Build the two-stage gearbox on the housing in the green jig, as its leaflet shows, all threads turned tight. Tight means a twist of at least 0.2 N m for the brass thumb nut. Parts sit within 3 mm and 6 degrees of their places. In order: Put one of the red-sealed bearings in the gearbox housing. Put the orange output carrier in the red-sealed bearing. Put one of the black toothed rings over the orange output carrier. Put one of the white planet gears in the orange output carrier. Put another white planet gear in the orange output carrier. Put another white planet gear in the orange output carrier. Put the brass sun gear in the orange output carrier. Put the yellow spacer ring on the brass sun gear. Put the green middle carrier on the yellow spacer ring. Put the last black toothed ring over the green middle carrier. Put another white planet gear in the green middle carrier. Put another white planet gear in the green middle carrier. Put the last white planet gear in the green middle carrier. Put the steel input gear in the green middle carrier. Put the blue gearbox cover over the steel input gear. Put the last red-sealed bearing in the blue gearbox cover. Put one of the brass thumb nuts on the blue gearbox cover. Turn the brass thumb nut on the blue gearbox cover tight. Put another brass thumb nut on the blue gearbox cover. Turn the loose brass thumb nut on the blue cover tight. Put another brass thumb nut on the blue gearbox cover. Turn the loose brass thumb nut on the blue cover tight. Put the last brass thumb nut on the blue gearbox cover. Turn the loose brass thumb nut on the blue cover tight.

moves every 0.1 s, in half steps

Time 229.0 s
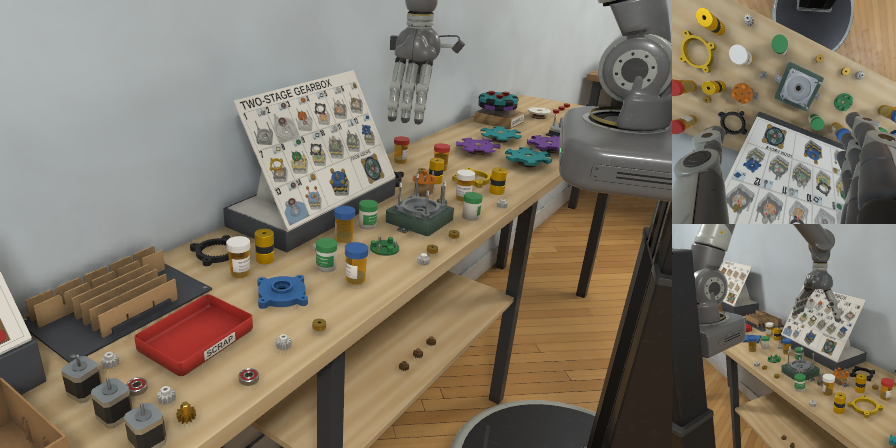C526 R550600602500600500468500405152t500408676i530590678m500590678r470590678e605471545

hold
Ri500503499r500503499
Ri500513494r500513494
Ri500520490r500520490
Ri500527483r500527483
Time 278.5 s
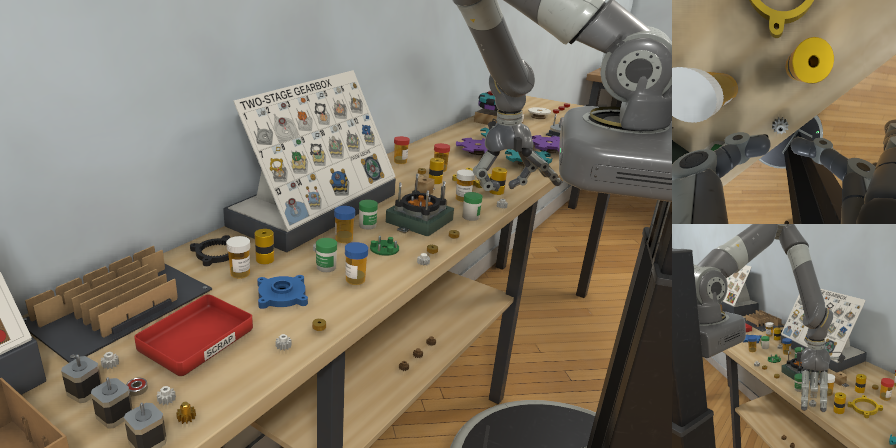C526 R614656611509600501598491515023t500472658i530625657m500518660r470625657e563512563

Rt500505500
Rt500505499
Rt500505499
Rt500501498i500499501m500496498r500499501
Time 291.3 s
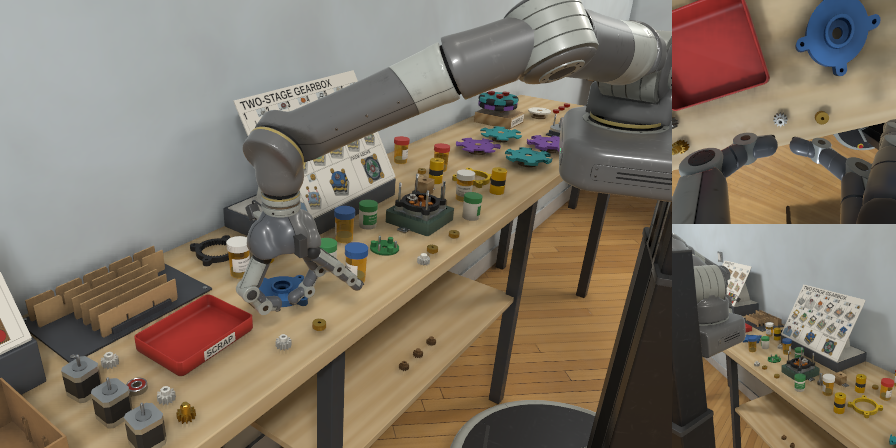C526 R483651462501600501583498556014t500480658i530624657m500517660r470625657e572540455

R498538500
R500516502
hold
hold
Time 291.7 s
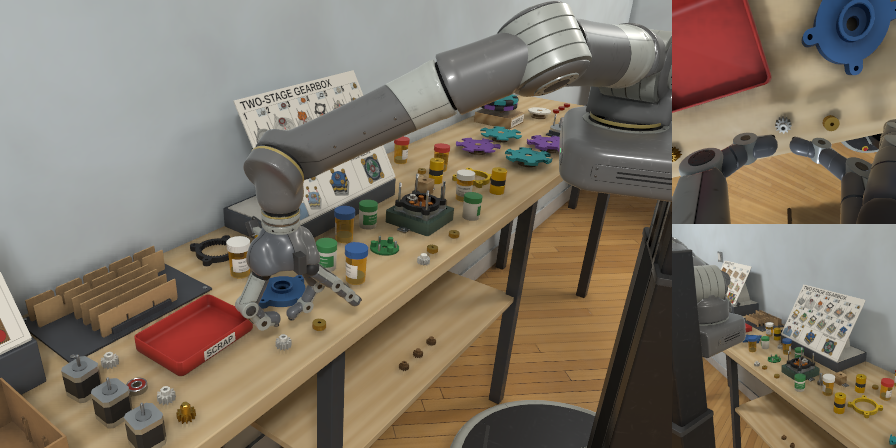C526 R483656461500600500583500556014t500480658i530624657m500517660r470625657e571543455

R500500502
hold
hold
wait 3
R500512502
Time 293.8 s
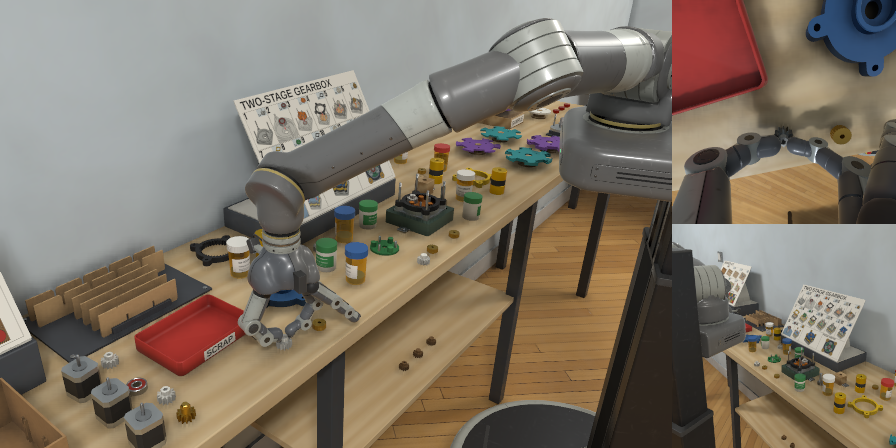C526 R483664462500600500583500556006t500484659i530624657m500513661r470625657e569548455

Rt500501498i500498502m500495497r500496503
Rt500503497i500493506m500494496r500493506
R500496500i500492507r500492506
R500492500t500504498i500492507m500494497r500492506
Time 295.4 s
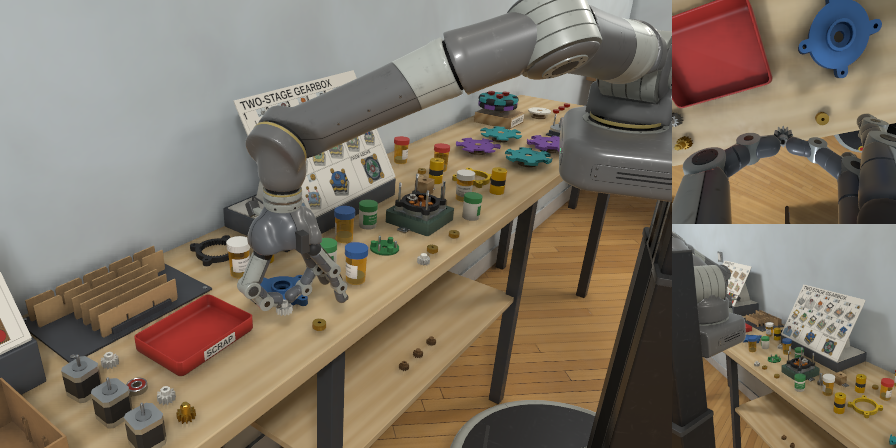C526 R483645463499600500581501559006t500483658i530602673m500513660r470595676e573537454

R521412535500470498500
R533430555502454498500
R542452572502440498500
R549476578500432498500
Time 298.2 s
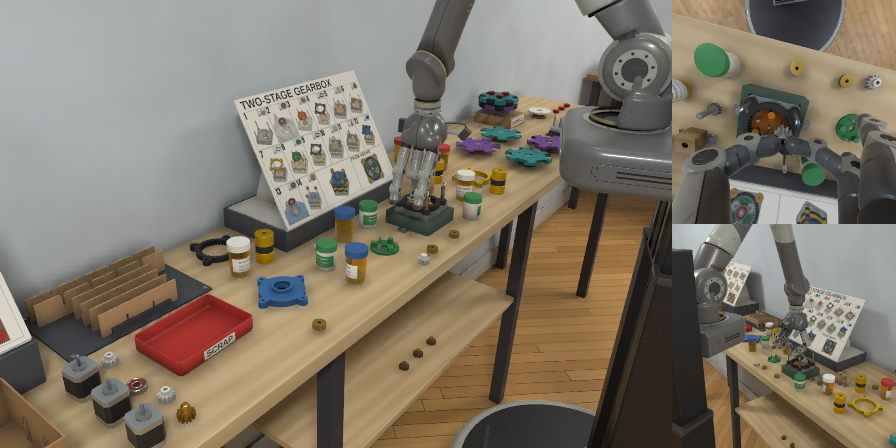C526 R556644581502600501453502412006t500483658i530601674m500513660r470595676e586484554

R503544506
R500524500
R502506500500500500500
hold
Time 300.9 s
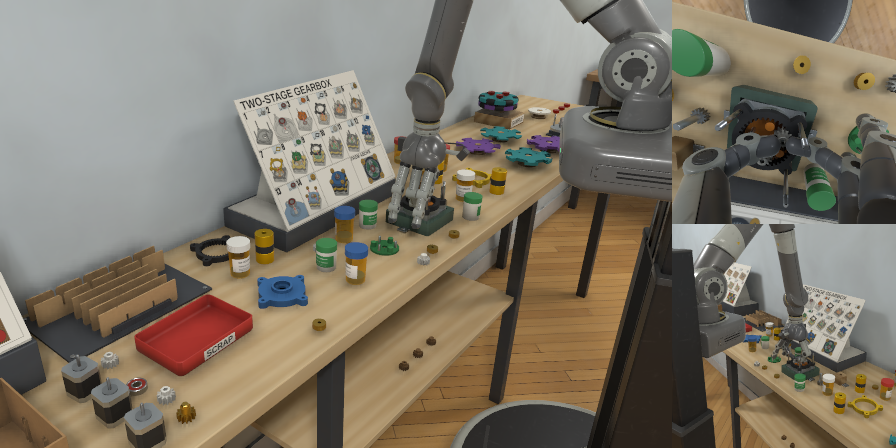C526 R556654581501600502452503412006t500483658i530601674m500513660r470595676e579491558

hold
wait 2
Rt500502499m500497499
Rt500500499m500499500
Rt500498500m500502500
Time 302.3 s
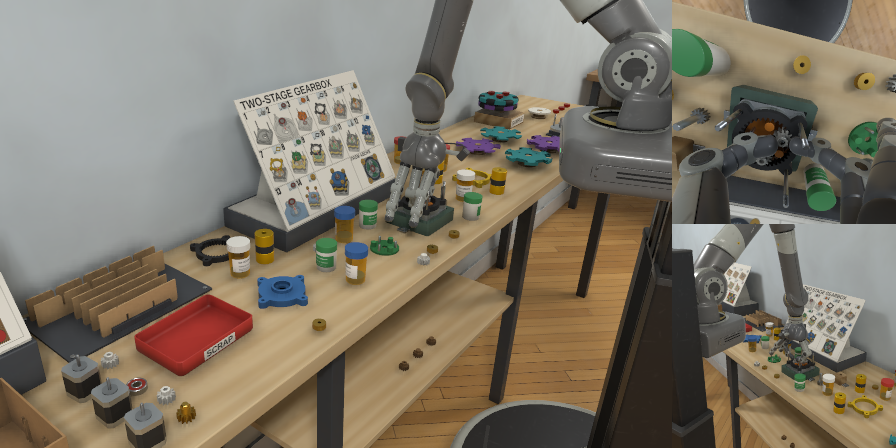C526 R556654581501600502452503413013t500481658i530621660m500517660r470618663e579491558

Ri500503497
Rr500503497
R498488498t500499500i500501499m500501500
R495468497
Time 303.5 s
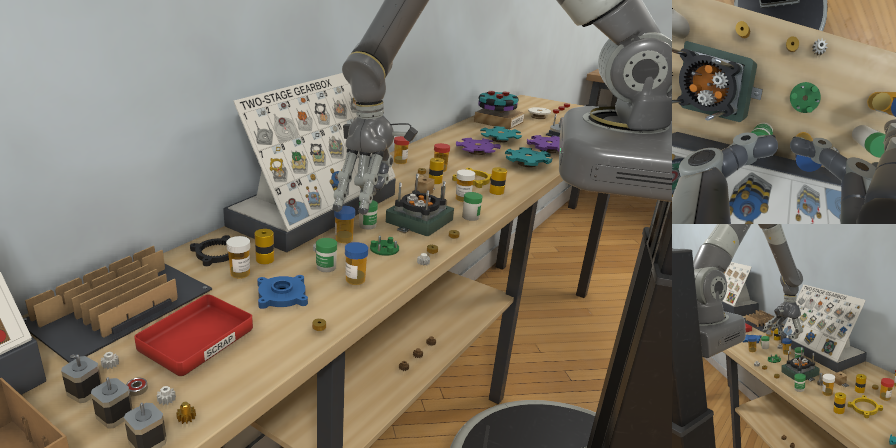C526 R524641564511599497454502411014t500480658i530625657m500518660r470624657e570493541

R398504446495496493500
R398512446495498493500
R409526450493498493500
R426542461495498495500
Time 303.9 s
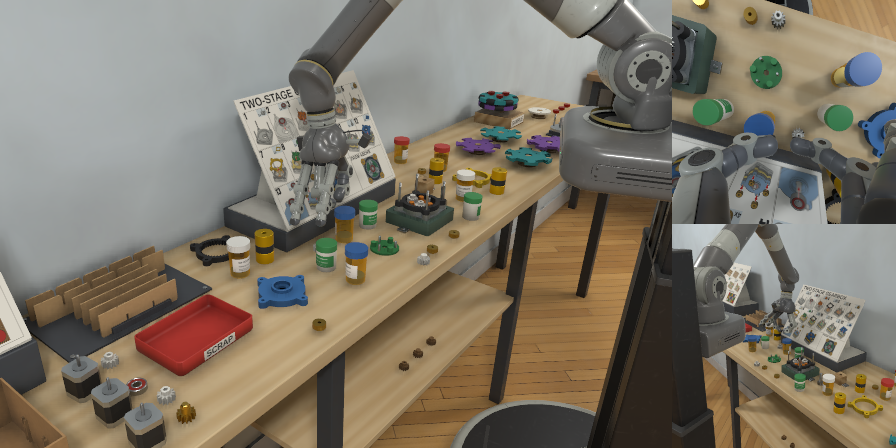C526 R504642553517598493456501410014t500480658i530625657m500518660r470624657e558506537

R451548477498498498500e461562489
R477546486
R493532495498500502500
R500514502
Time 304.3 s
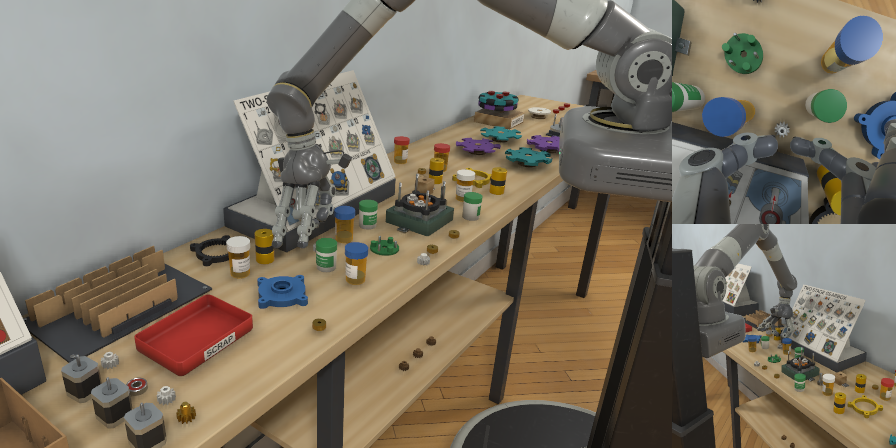C526 R495653547519598491457500410014t500480658i530625657m500518660r470624657e551517535

hold
hold
hold
hold
hold
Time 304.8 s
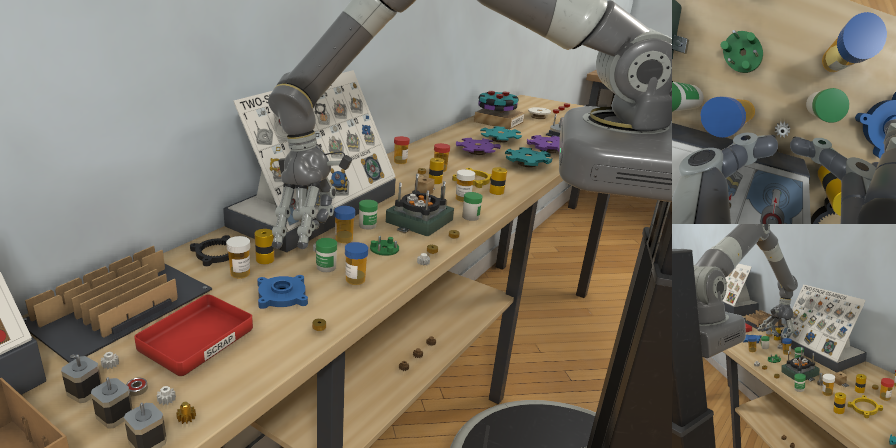C526 R495653548519598491457500410014t500480658i530625657m500518660r470624657e552517536

hold
R500502500
R500508500
R500510502
R500512502
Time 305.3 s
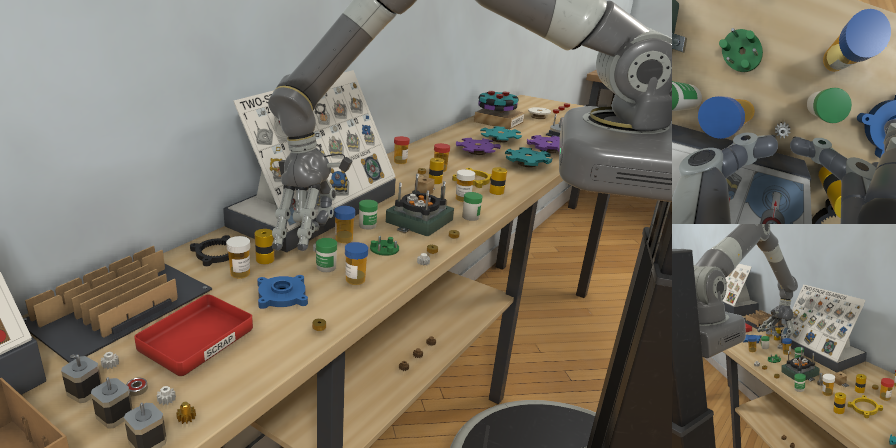C526 R495655548519598491457500410014t500480658i530625657m500518660r470624657e551518536

R500512500
R500512500
R500510500
R500510500
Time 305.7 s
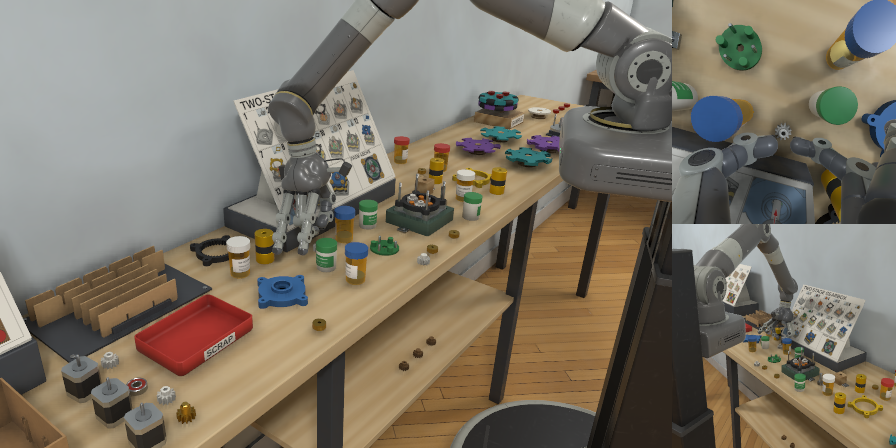C526 R495657548519598491457500410014t500480658i530625657m500518660r470624657e550520536

R500510500
R500510500
R500512500
R500512500
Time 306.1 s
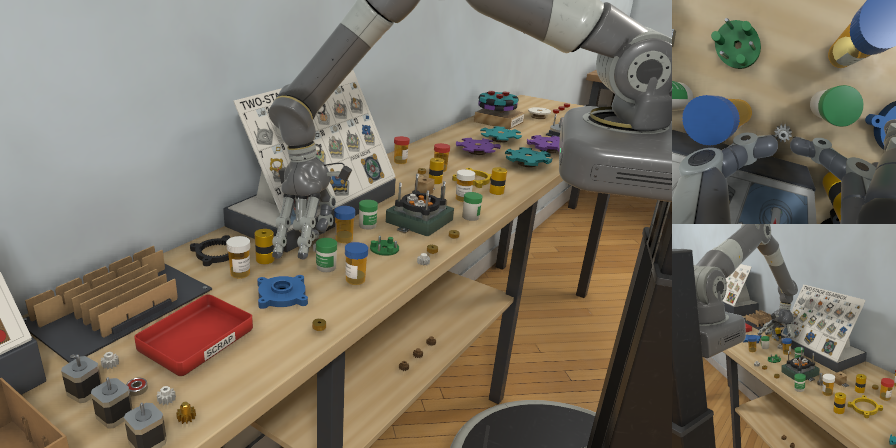C526 R495660548519598491457500410014t500480658i530625657m500518660r470624657e550522536

R500510500
R500510500
R502510500
R502510502
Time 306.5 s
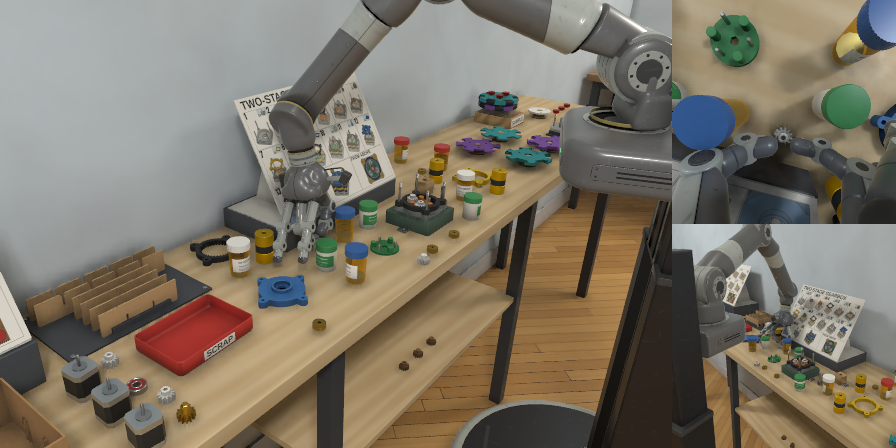C526 R495662548519598491457500410014t500480658i530625657m500518660r470624657e549523537

R500512502
R500512500
R500508500
hold
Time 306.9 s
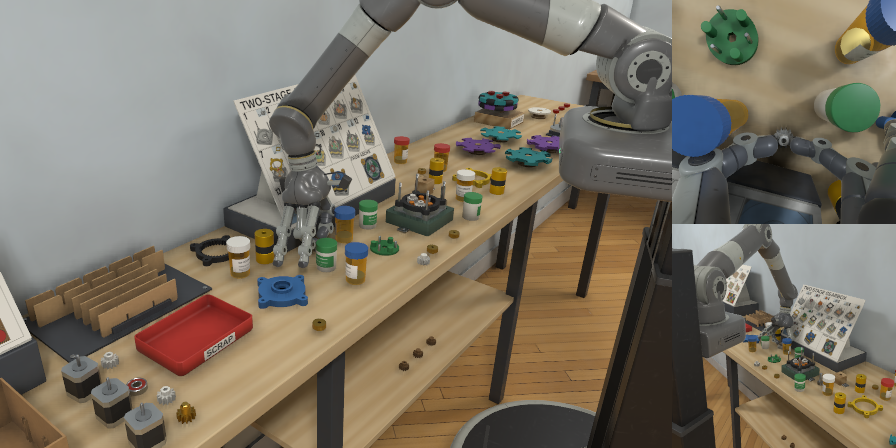C526 R495664548519598491457500410014t500480658i530625657m500518660r470624657e548525537

hold
Rt500501500m500499500
Rt500505500m500494500
hold
Rt500504500m500494500
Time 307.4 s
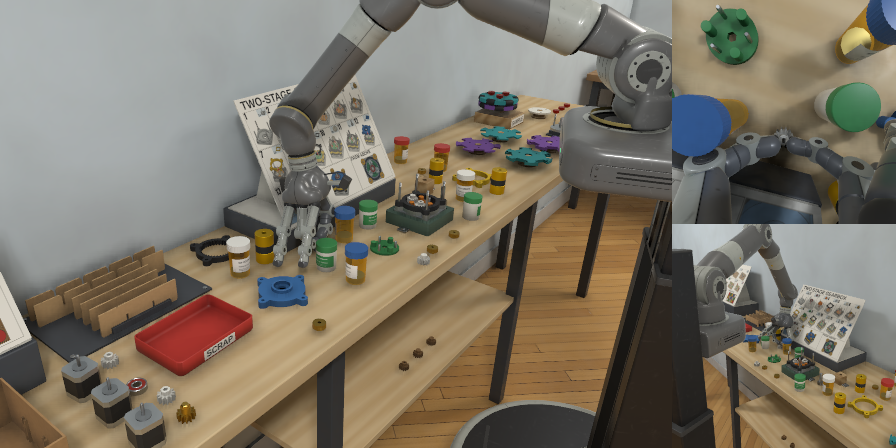C526 R495664548518598491457500410006t500484658i530625657m500513661r470624657e548525537

Rt500504500m500494500
Rt500500499i500499501m500497498
Rt500502498i500496504m500494496r500494505
Rt500503497i500493506m500494495r500493506
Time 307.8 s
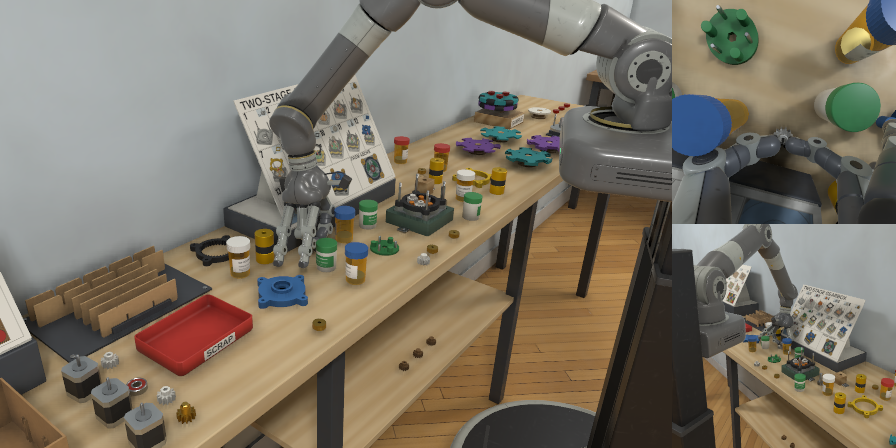C526 R495664548519598491457500410006t500483658i530624658m500512661r470623658e548525537

Rt500505497i500492506m500493496r500492506
R500498500i500492506r500492506
R500494500i500492506r500492506
R500490500i500492505m500494497r500492505
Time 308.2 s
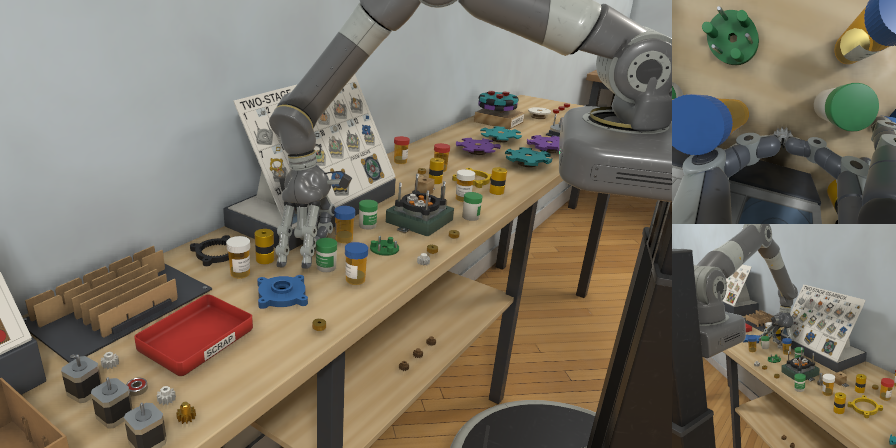C526 R495664548519598491457500410005t500483658i530612666m500512660r470612667e549524537

R500488500i500492505r500492505
R500492500i500492505r500492505
Ri500492505r500492505
Ri500492505r500492505
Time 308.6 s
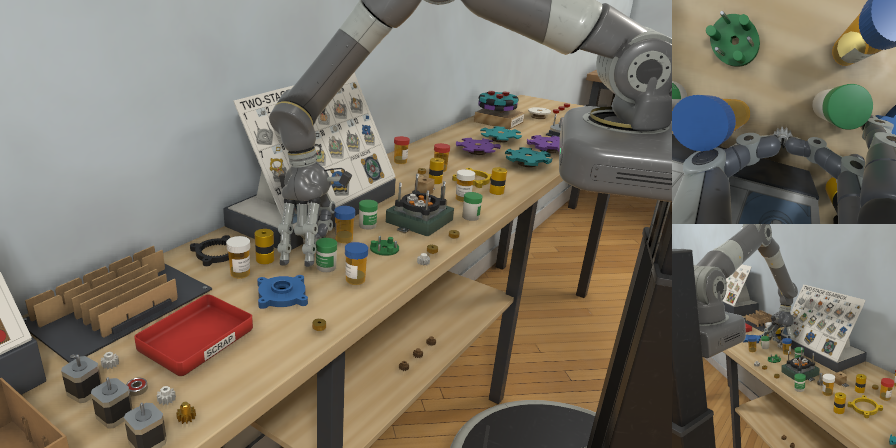C526 R495662548518598491457500410005t500483658i530602673m500512660r470602673e549523537

Ri500492504r500494503
hold
R500486500
R500464500i500498501r500498500
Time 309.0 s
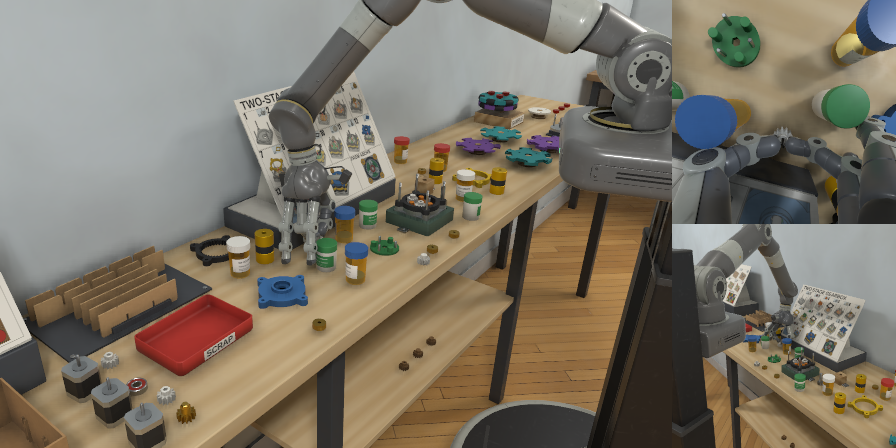C526 R495660548519598491457500410005t500483658i530596676m500512660r470597676e549523537

R504440501
R511422506
R525420516
R541424525e538436499
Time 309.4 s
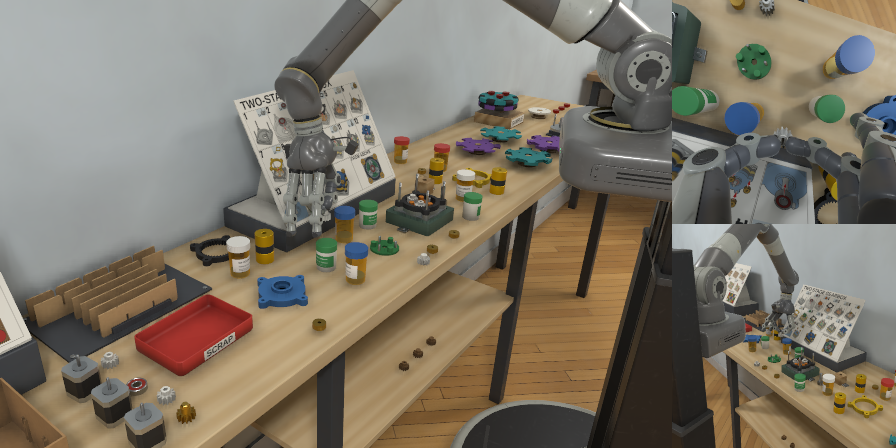C526 R499644550518598491457500410005t500483658i530595676m500512660r470595676e555510537

R558440536500498498500
R571460542
R578478549
R581490550500498498500
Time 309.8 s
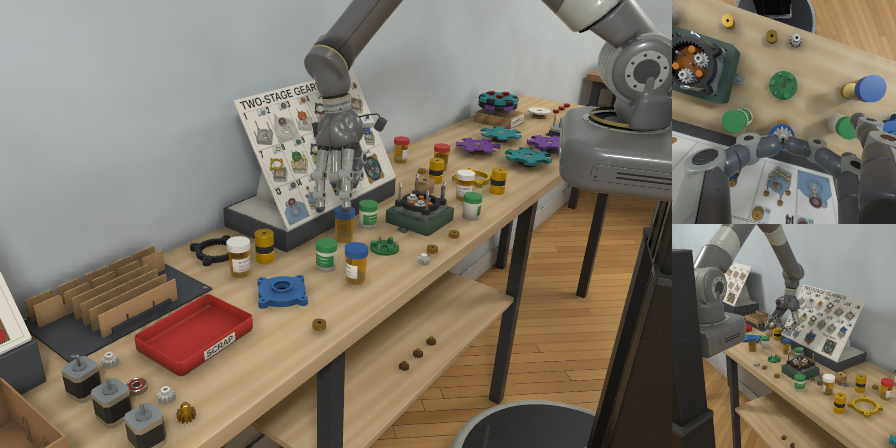C526 R515636560518598491458500409005t500483658i530595676m500512660r470595676e565498540

R581498550
R580500548502498498500
R581500550
R581500550
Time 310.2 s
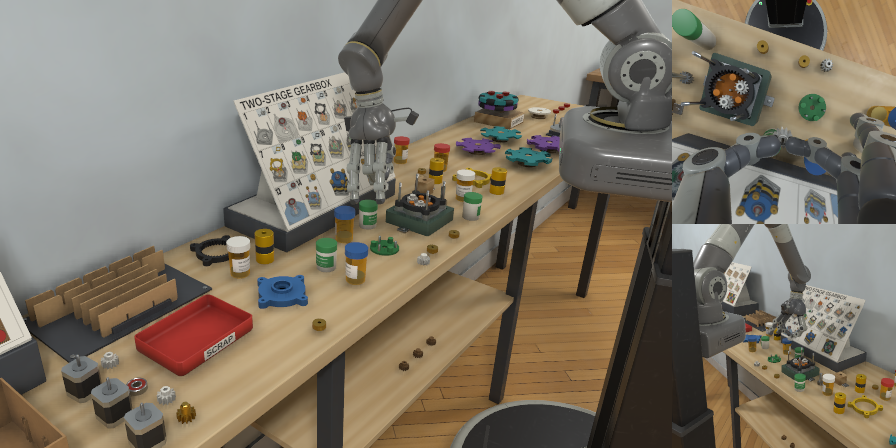C526 R533636571519598492460500409005t500483658i530595676m500512660r470595676e573492545

R582500550500498498500
R582500550
R580506548500498500500
R578516549e519494523
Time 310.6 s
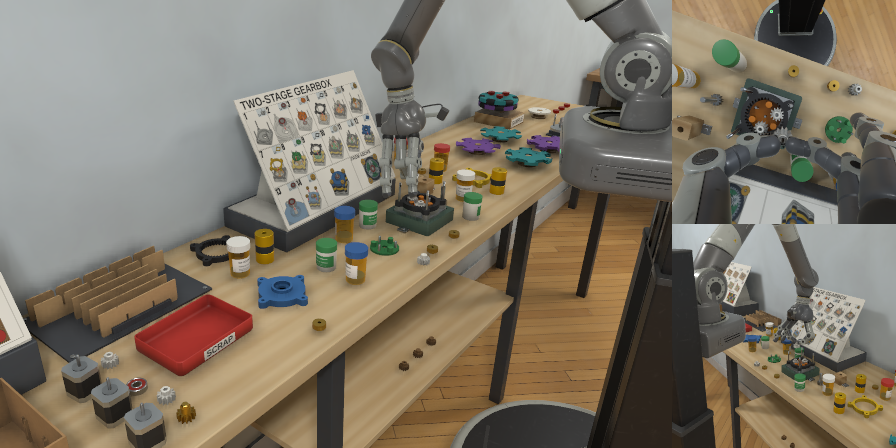C526 R551637582519598492461500408005t500483658i530595676m500512660r470595676e580487552

R569528544502498500500e507504525
R555542533e496516531
R537546522
R518544511
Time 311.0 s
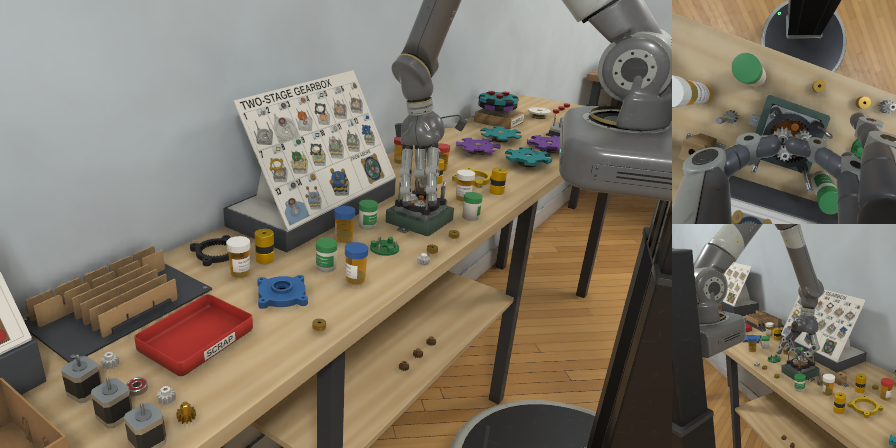C526 R561645589519598492462500408005t500483658i530595676m500512660r470595676e580490558

R507528503
R502510500
hold
R500500500
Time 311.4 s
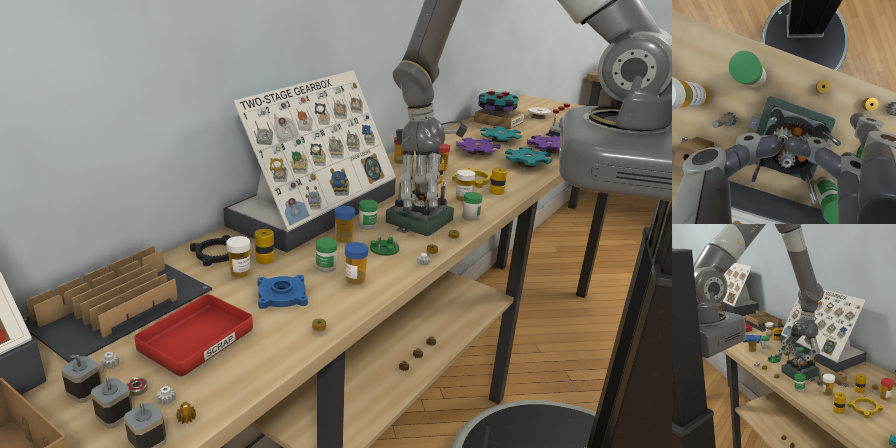C526 R562648589519598493462501408005t500483658i530595676m500512660r470595676e578493560

hold
hold
hold
hold
R500500502498508500500
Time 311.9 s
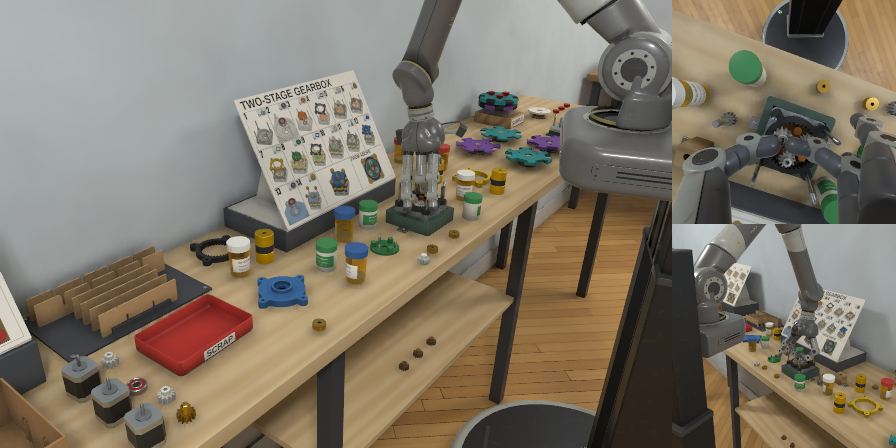C526 R562649589519598492461500408005t500483658i530595676m500512660r470595676e578493560

R498502502498514500500
R500506502500512500500
R500508500500506500500
hold
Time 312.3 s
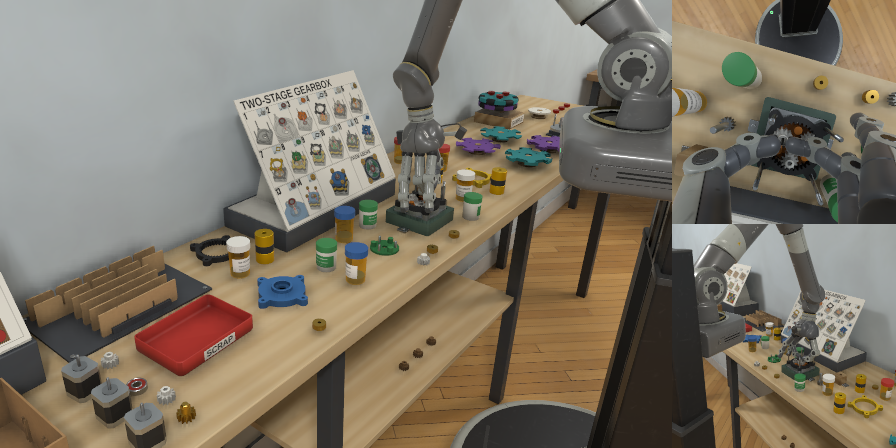C526 R562650589518598491454500411005t500483658i530595676m500512660r470595676e578494562

hold
R500500502
hold
hold
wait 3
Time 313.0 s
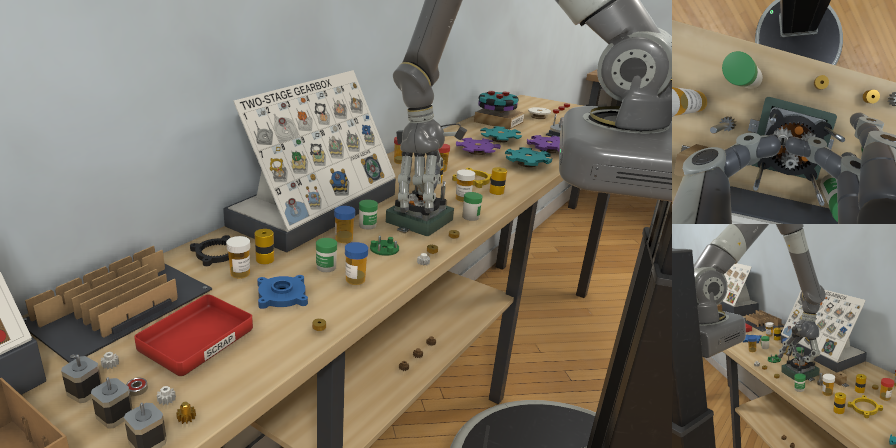C526 R562650590518598491454500411005t500483658i530595676m500512660r470595676e578494562

R500502498t500505497m500495498r500499501
R500508498
R498510498
R498510500
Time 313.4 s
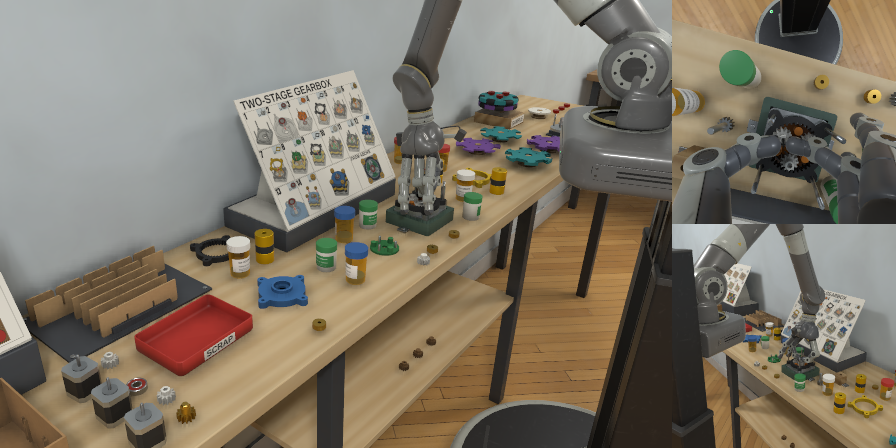C526 R562651589518598490454500411005t500484658i530595676m500513661r470594676e577495562

R500512500
R500512500
R500508500
R500504500
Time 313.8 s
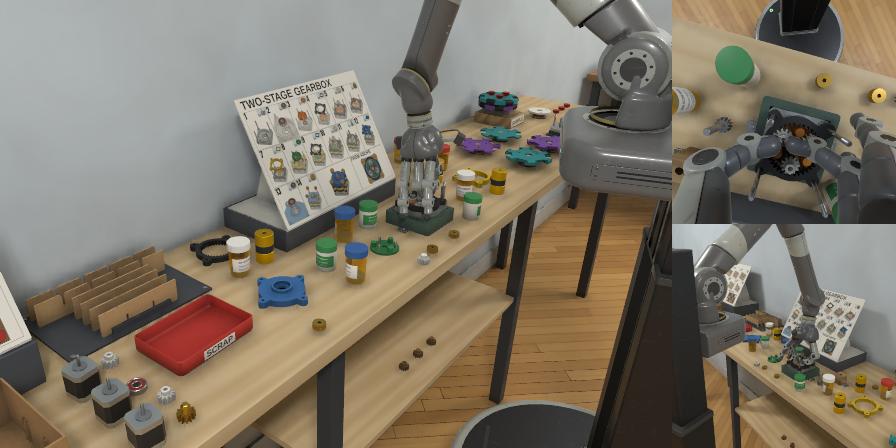C526 R562654589518598491454500411005t500484658i530595676m500513661r470594677e576496563

hold
hold
hold
hold
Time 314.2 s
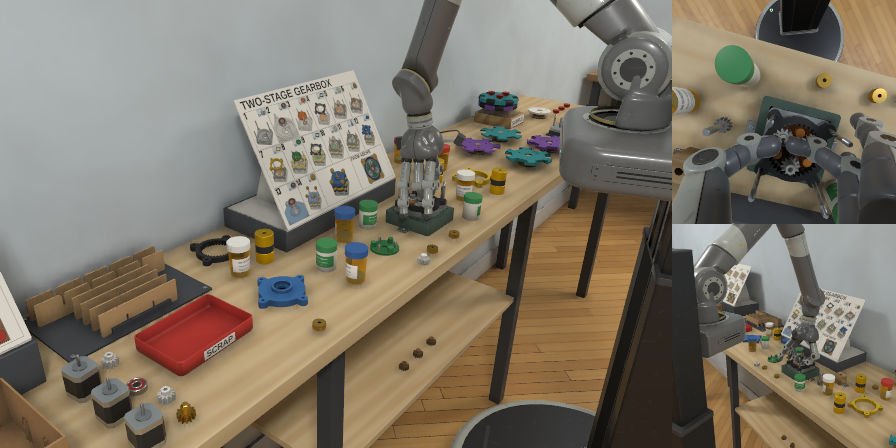C526 R562654589518598491454500411005t500484658i530595676m500513661r470594677e576497563

hold
Rt500502499m500497499
Rt500499500m500499500
Rt500498500m500502500
Rt500497500m500503500
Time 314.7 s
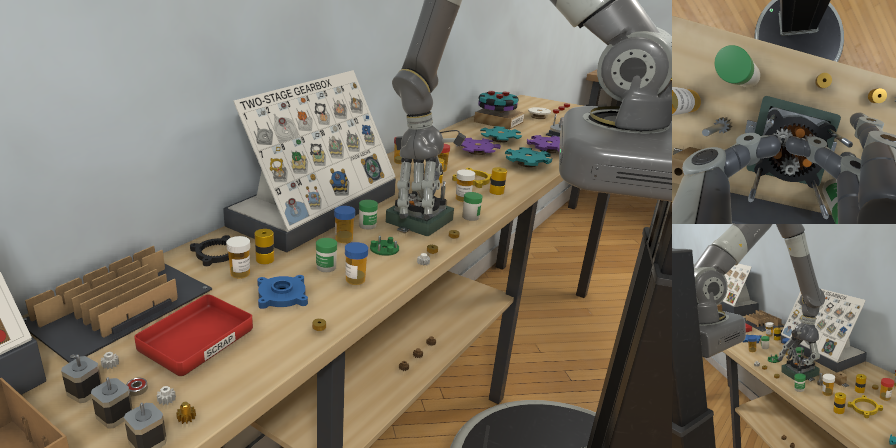C526 R562654589518598491454500411006t500483658i530595676m500513661r470594677e576497563

Rt500496500m500505500
Rt500498500i500515492r500515492
Ri500517491m500502499r500520489
Ri500520487r500523486
